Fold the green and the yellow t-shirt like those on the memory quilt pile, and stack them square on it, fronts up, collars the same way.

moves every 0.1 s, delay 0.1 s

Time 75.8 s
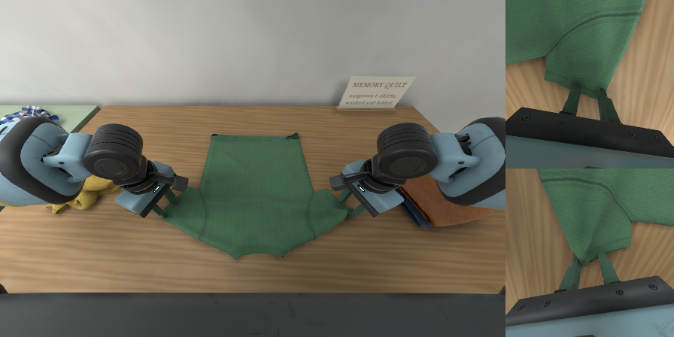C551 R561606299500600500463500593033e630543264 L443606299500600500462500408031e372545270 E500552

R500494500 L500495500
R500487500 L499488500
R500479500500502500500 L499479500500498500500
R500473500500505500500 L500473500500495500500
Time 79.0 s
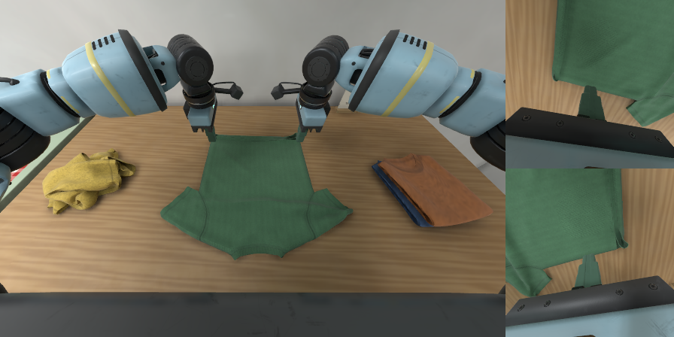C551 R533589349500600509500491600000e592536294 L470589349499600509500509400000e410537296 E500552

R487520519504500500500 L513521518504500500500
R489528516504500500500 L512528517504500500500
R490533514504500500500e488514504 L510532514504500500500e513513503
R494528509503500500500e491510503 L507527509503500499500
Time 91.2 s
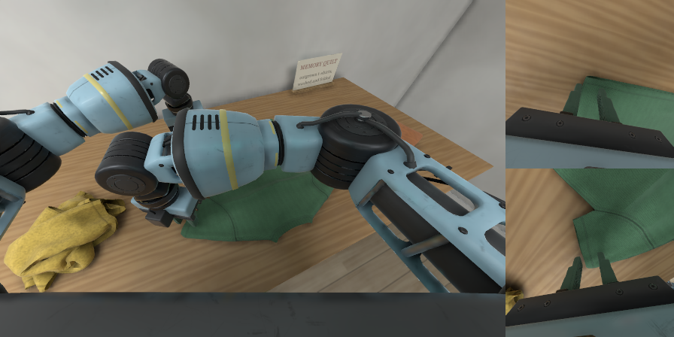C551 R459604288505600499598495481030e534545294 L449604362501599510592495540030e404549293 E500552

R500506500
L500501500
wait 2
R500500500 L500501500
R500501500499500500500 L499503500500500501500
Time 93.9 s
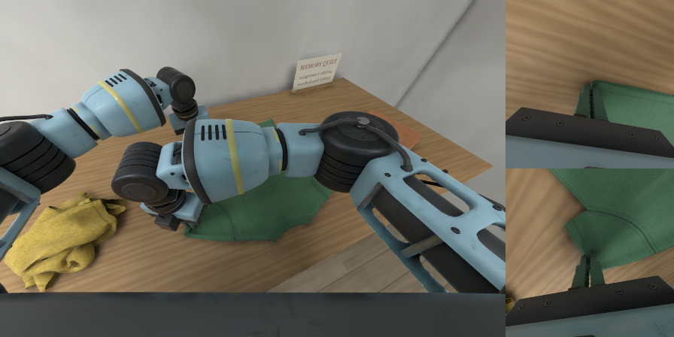C551 R461607288505600499598495481004e536547295 L451607363501600510592495540003e407551295 E500552

L502504501
hold
R501503500500500500490
hold
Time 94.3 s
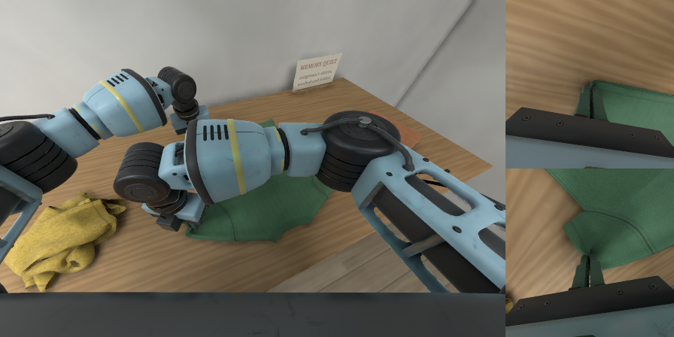C551 R462607288505600499598495481004e536547295 L452607363501600510592495540003e408551295 E500552

hold
R501501501501500500500 L501502500
R501497501502498501500 L501501500501500500500
R502490501501495502500 L501498501501500501500
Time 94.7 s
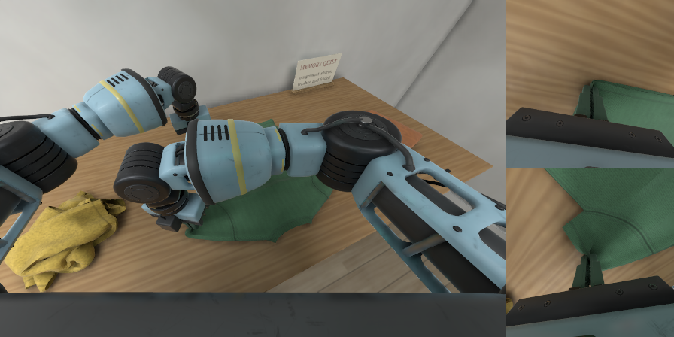C551 R462606288505600500598495481004e537547296 L452607363501600510592495540003e408551295 E500552

R503483501499493503500 L501495501501500502500
R506479502498492503500 L503492501501500503500
R508478503498492503500 L504491501501500503500
R510478505499491504500 L504491502501500503500
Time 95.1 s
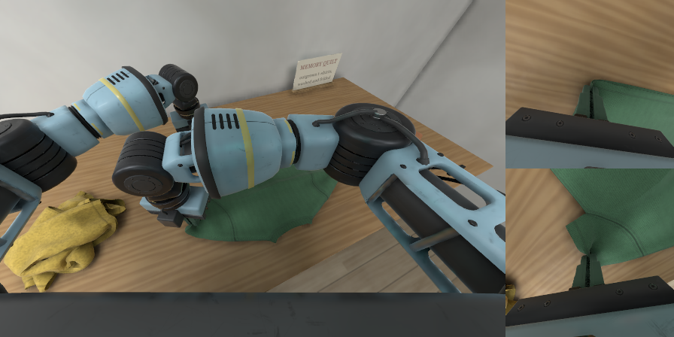C551 R464600288501600500600499491004e540544297 L452605363498599511592497540003e408550295 E500552

R513479506499491504500 L504491502501500503500
R516480507499491504500 L506492502501500503500
R517481507498491504500 L507492503501500503500
R519483508498491503500 L507493504501500504500
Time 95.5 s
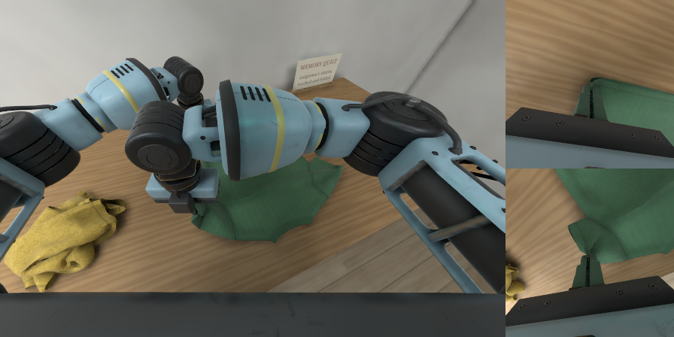C551 R469591291495600498600505504004e549541299 L454601364494599513592501540003e411548296 E500552

R521485509499491503500e525493502 L508494503501500504500
R522486510499491504500 L509495503501500503500
R523488510499491504500 L509495504501500503500
R525491510499491504500 L509496504501500503500
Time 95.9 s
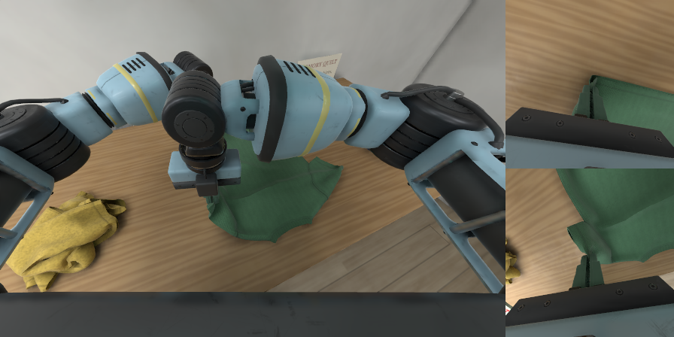C551 R479584295489599495598512519004e564540300 L458599366488598514592505540003e418545298 E500552

R526493511500491504500 L509496504501499503500
R526495511500491504500 L509497504501499503500
R526497511500491504500 L510498504501500503500
R526499511500491504500 L510499504501500504500
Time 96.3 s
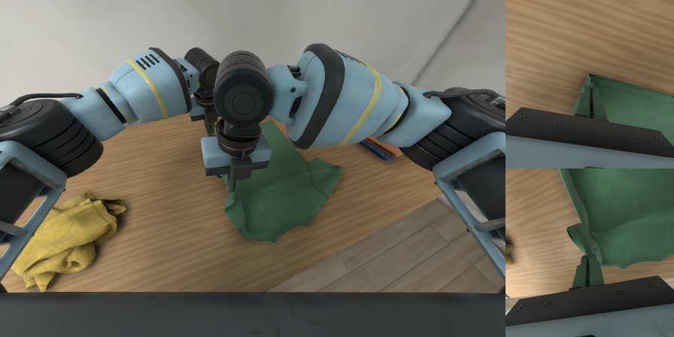C551 R490581300484598493593518532004e577542298 L462597368484597516591509541003e424544299 E500552

R526501511500491504500 L510500504501500504500
R526503511500491504500 L510501504501500503500
R526505511500491504500 L509502504501500503500
R525508511500491504500 L509503504501500503500
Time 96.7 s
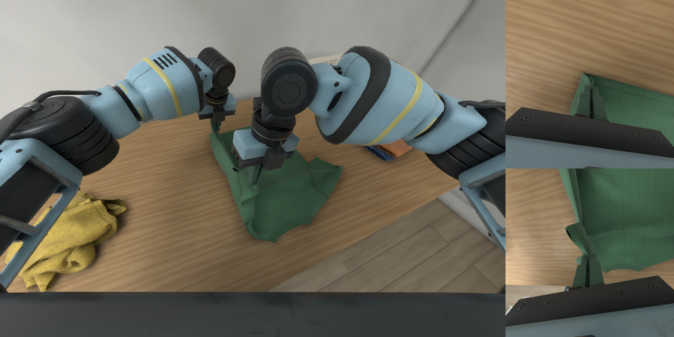C551 R502581305478597490586524544004e589546295 L467597370479596517590513541003e432544300 E500552

R524510510501491504500e526508490 L509503504501500503500
R522512509501491505500e525508489 L508504504501500503500
R520513508501491505500 L507504503501500503500
R519515508501491505500 L507505503501500503500
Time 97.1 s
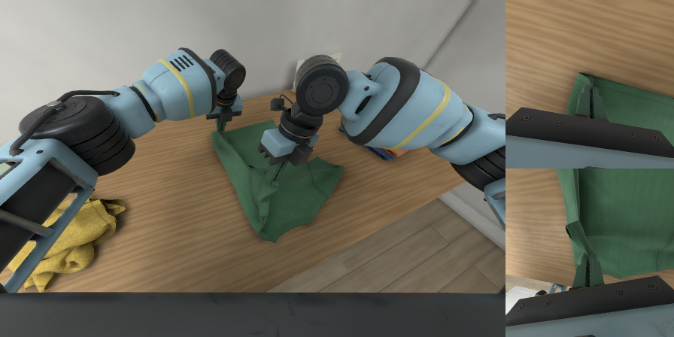C551 R512586309473595488578529556004e600549290 L470598371474595518590517541003e438544300 E500552

R517517508501492505500 L506507503501500504500
R515518506501492504500 L505506502501499504500
R513519505501491504500 L504506502501499503500
R510520505502491505500 L503507502501500503500
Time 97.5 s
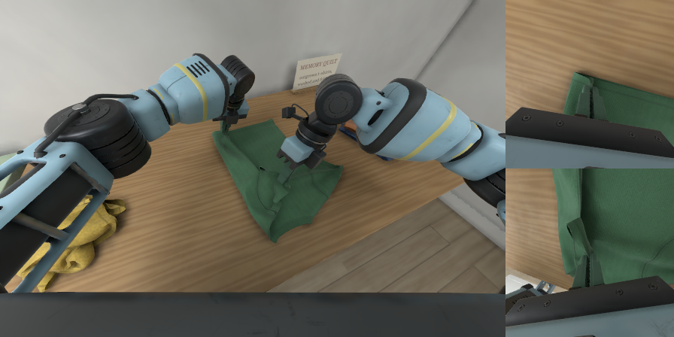C551 R519593312468594486568533566004e606555286 L473601372469593519588521542003e445546300 E500552

R508520504502492505500 L503508501501500503500
R506520502502493505500 L502507501501500503500
R504518501501493504500 L501506501501500503500
R502513501501495503500 L500505500501500502500
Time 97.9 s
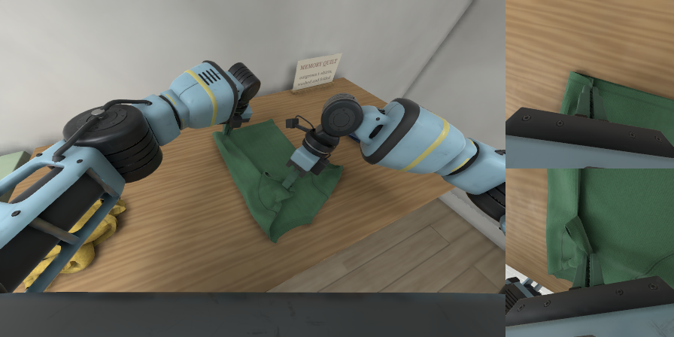C551 R522601313463592484558536573003e609560283 L474604373465592520587524542003e448547299 E500552

R500508500501497502500
R500504500 L500502500
hold
hold
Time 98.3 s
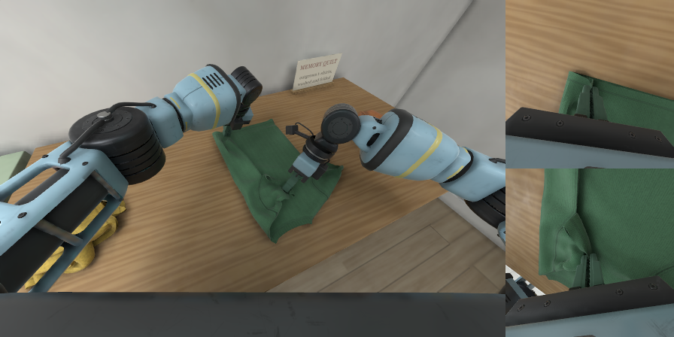C551 R523605313461591483553537577003e609562282 L474605373464591521587525543003e449548299 E500552

hold
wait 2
R501499502500500500510 L502499501500500500511
R502497504500500500520 L504498502500500500521
R503497504 L505497502
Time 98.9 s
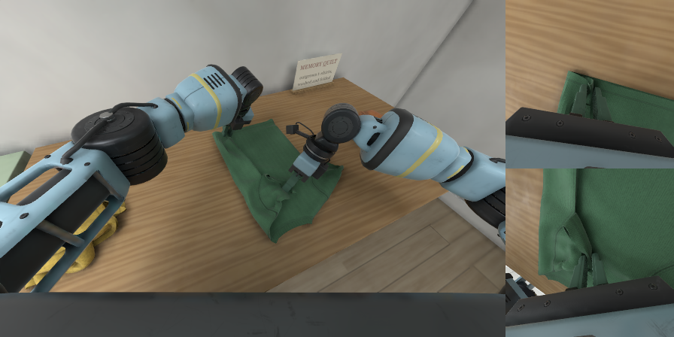C551 R523604314461591483553537577023e610562282 L475605373464591521587525542024e451548299 E500552

R504497504500499500505 L505496502500500500504
R503496504 L504496502
R502495503500501500500 L503495501
R503491503499502499500 L503491500
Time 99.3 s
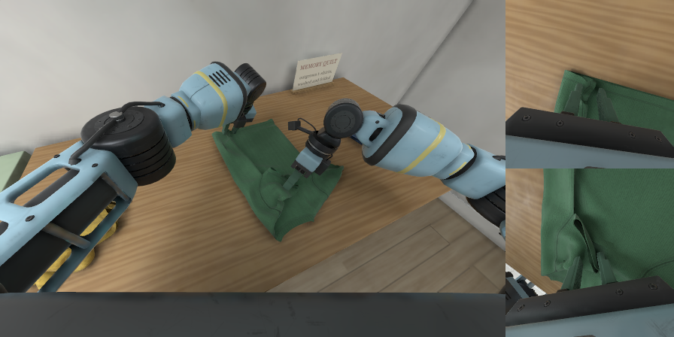C551 R524603316461591483552537577028e609561282 L476603374464591521587525542028e454547298 E500552

R506485504499504497500 L505485498500500498500
R510476506499507495500e501482504 L507476494500500496500
R514470508499510493500e503477503 L508469491500501494500e477481504
R516475511499512493500 L507475488500502494500e477484505
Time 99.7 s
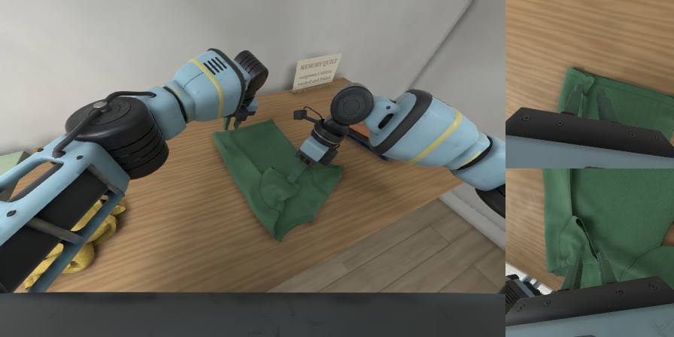C551 R529593318466593485563534570028e610554283 L479593372469593522589520542028e449541299 E500552

R517485513499514494500 L506485485498502495500
R517492516500514495500 L504492483497502495500
R517494519501514496500 L501494482498503495500
R516496521502515496500 L498496480498503496500
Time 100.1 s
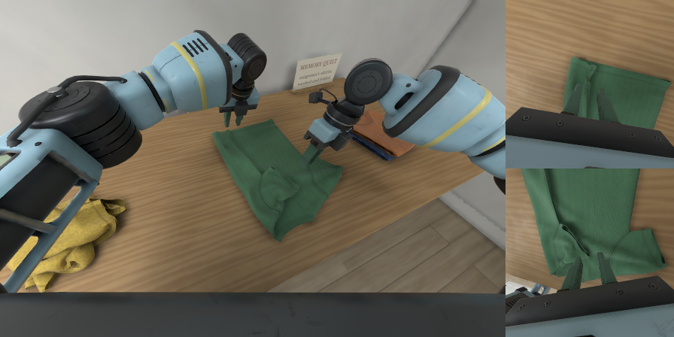C551 R536588325471595492578529555028e612550283 L481588365477595520591514538028e438539300 E500552

R516497523502515496500 L497496478497503496500
R516497523501514496500 L497497478497503496500
R515497523501514496500 L496498477497503496500
R513498523502514495500 L496498476497503496500e476500497
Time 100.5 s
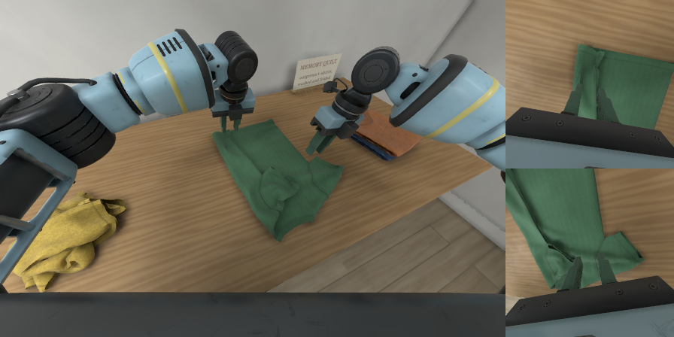C551 R543587335476597499590523537028e611548283 L480587355484597518594510533028e427540300 E500552

R512499523502515495500 L497498475497503495500e477499497
R510499521502515496500 L500498475497503495500
R509500518501514496500 L502499476497503496500
R506499516502514496500 L506499476497503497500
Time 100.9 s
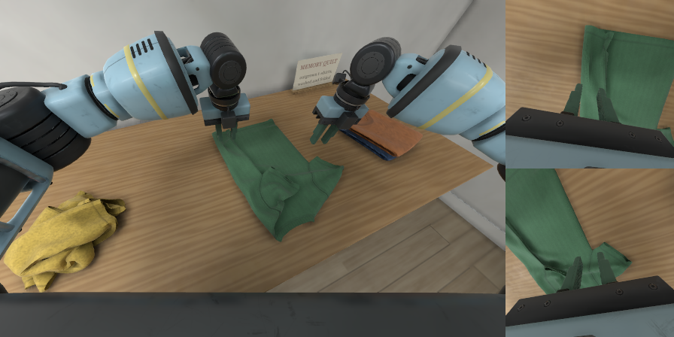C551 R547586344483598506597516517028e609546285 L480586344491598515596504529028e418541298 E500552

R504499513502513496500e494494504 L508500476497503497500
R502500511502510497500e495495503 L512501475497502498500
R501501510503508497500e496495503 L514501475497502499500
R501501510503508497500e495499503 L517502475498503499500
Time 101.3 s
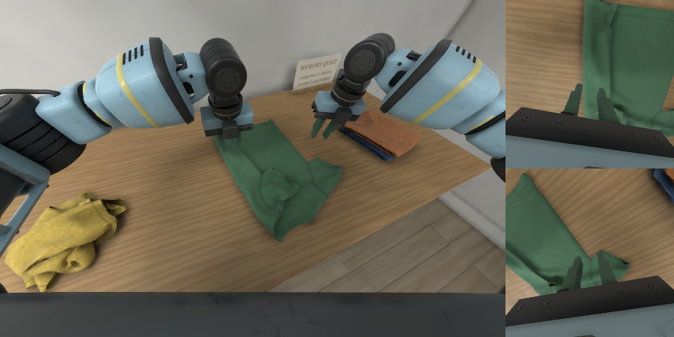C551 R549586349489599512599511501028e607544287 L485586333495599511597502525028e417542298 E500552

R502500510503508498500e495500503 L519501475498503499500
R501501509502508498500e495498503 L522501475498503499500
R501503508502507497500 L525502474497502500500
R500501508503507497500 L528502473497502500500
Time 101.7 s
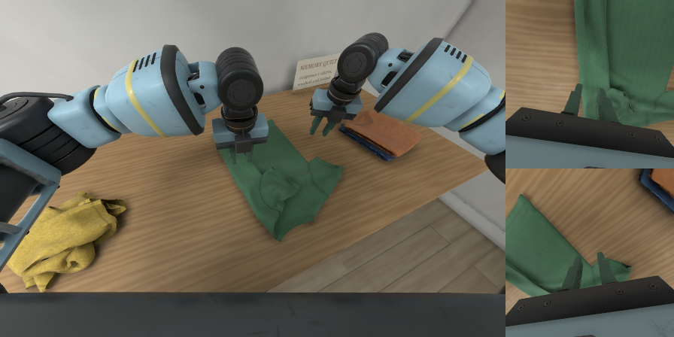C551 R549587353494599515599508491028e605544288 L493587324496600509598502521028e420543299 E500552

R501502508503508498500 L530502473498503499500
R501503507502508498500 L532503473498503499500
R500503507502507497500 L534503472498503499500
R500503507503507497500 L537503472498502499500e532499501
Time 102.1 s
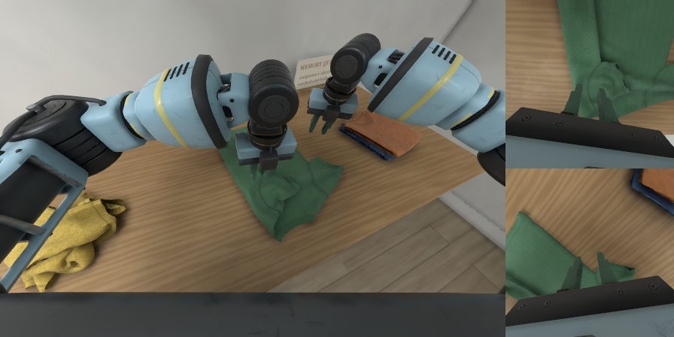C551 R549588356500598519598504479028e602543289 L506588312497600506598502517028e431544300 E500552

R501503506503508498500 L539503472498502499500
R500504505503508498500 L541504471498503499500
R500504505502508498500 L543505471497503499500
R500505504502507497500 L543505472498502499500
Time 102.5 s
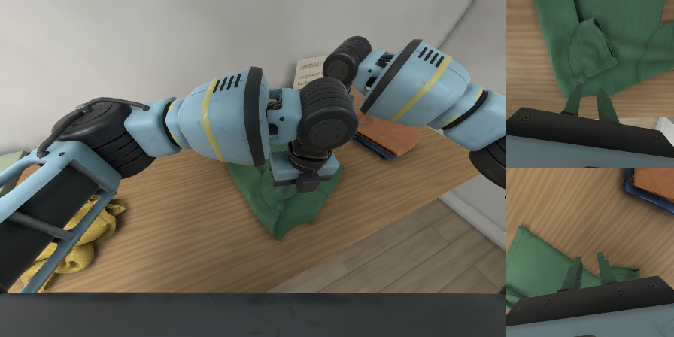C551 R549589359506597523594502467028e599544291 L526589298499600502599501513028e451545299 E500552

R501505503502506497500 L541505473498502499500
R500504502502505498500 L532504479499502500500
R500502502501504499500 L521502487
L510501494500501499500
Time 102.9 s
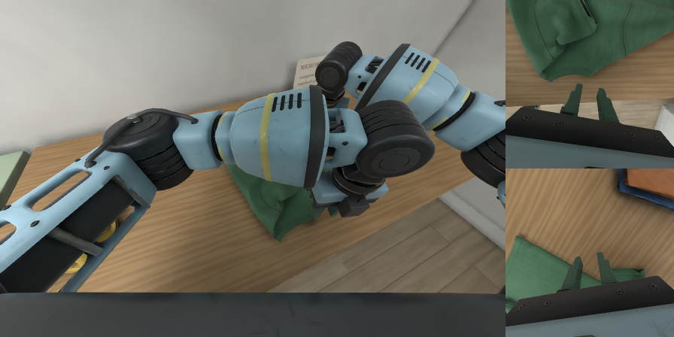C551 R549591360511596525591500459028e597544292 L540591289499600501599501511028e465546295 E500552

hold
hold
hold
hold
B500498502
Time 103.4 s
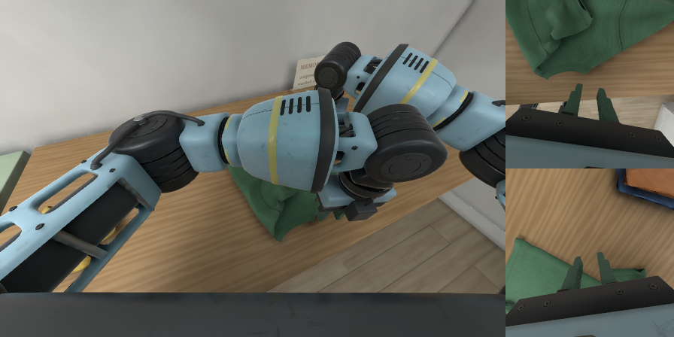C551 R550591360511596525591500459028e597544292 L541591288500600501599500510028e465546295 E500552

B500496504
B500493507
B500490510
B500487513
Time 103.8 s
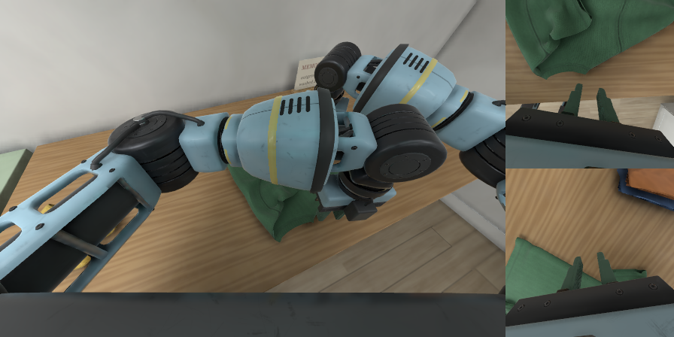C551 R550591360512596525591500459028e597544291 L541591288500600501599500510028e465546295 E500552

B500484516
B500482518
B500479521
B501477523
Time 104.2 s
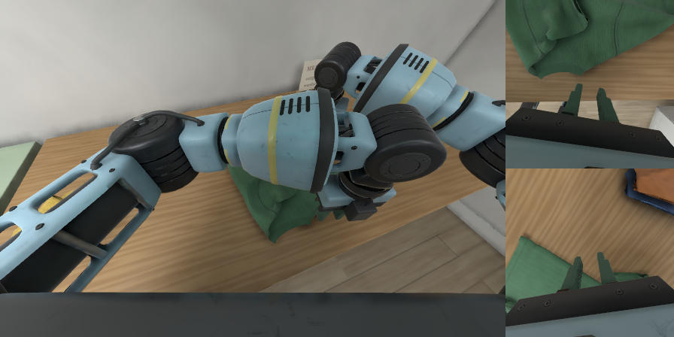C551 R550591360512596525591499459028e598544292 L541591288500600500599500510028e465546295 E500552

B501475525
B501472528
B500470530
B500468532
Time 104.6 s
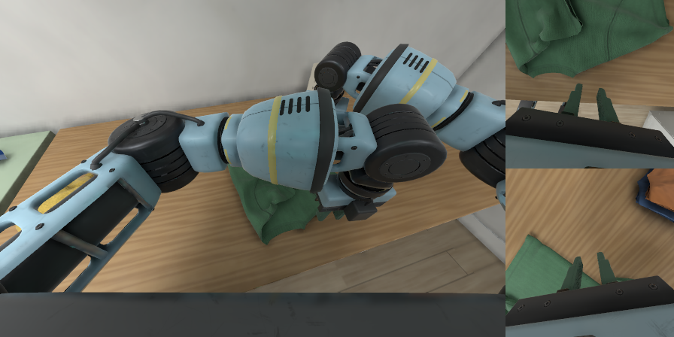C551 R550591360512596525591499459028e597544291 L541591288500600500599500510028e465546295 E500552

B501467534
B501466535
B501464536
B501463537
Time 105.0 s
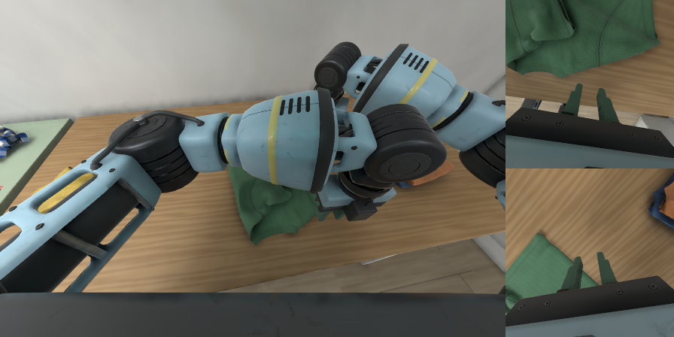C551 R550591360512596524591499459028e598544292 L541591288500600500599500510028e465546295 E500552

B502462538
B502461539
B501460540
B501460540
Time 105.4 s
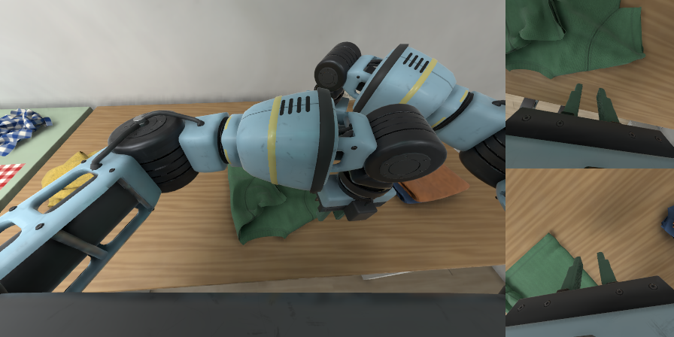C551 R550591360512596524591499459028e597544290 L541591288500600500599500510028e465546295 E500552

B501461540
B501461540
B501461539
B501461538
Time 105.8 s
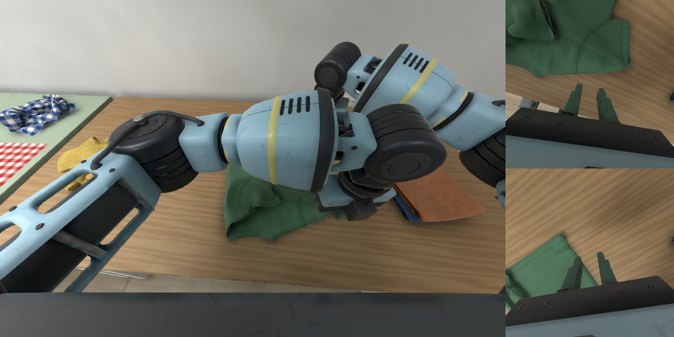C551 R550591360512596525591499459028e597544292 L541591288500600501599500510028e465546295 E500552

B501462538
B501463538
B501465536
B501466534
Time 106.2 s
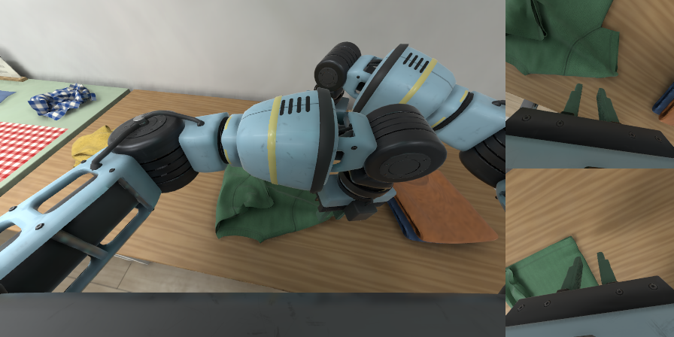C551 R550591360511596525591500459028e597544292 L541591288500600501599500510028e465546295 E500552

B501468532
B501470531
B501471529
B501473527
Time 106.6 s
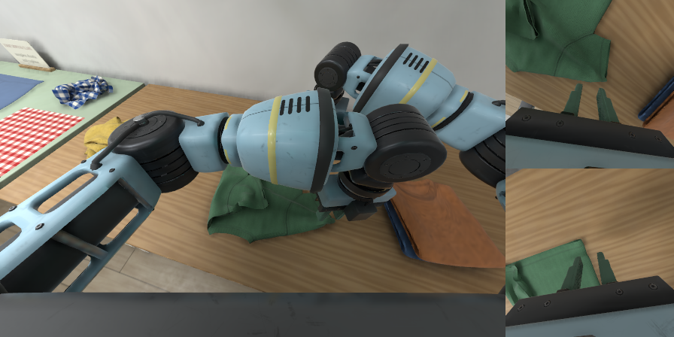C551 R550591360511596525591499459028e597544292 L541591288500600500599500510028e465546295 E500552

B500475525
B500478522
B500481519
B500484517
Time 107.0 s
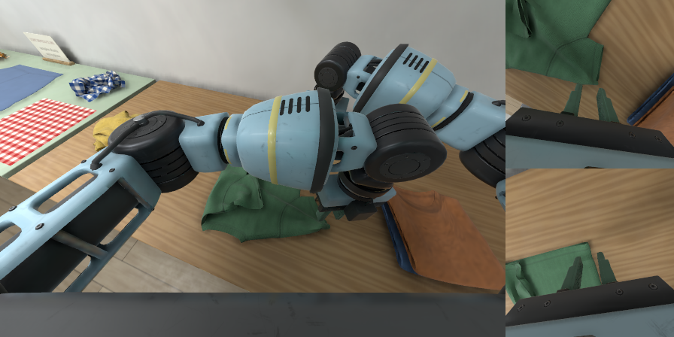C551 R550591360511596525591500459028e597544292 L541591288500600501599500510028e465546295 E500552

B500486514
B500489511
B500492509
B500494506
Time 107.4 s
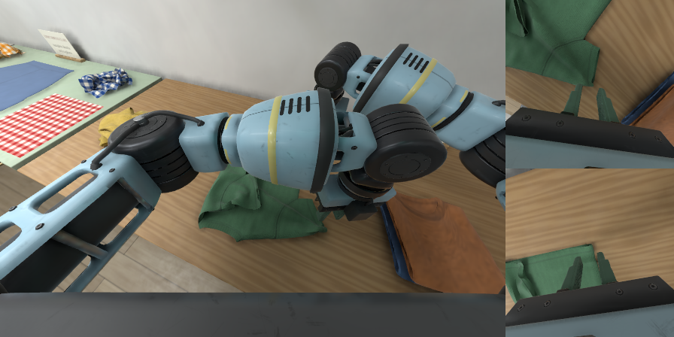C551 R549591360511596525591500459028e597544292 L541591288500600500599500510028e465546295 E500552

hold
hold
hold
hold
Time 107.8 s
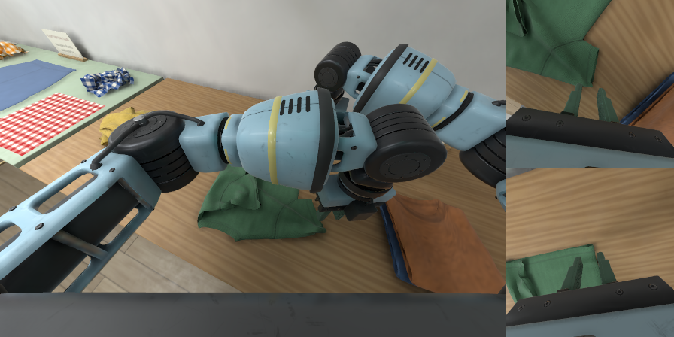C551 R550591360511596525591500459028e597544292 L541591288500600501599500510028e465546295 E500552

Le502506499
Le502512498
Le503516497
R500501500 L500501500
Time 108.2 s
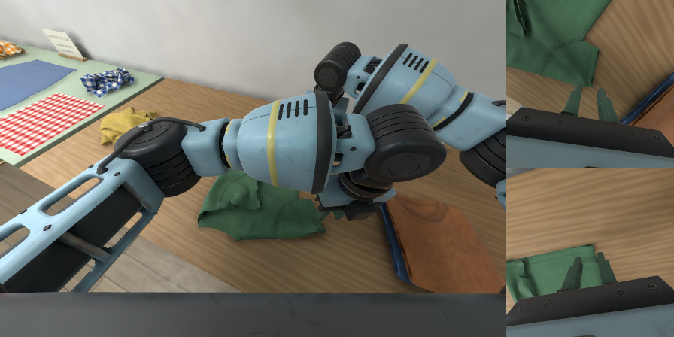C551 R550591360511596525591500459028e597544292 L541591288500600500599500510028e466551294 E500552

R501505501498500502500 L500505498500501501500
R502510503496500504500 L500510496e501500500
R502517505493500506500 L501517494500502502500e503501499
R502522504492499507500 L500521495499503503500e504503498
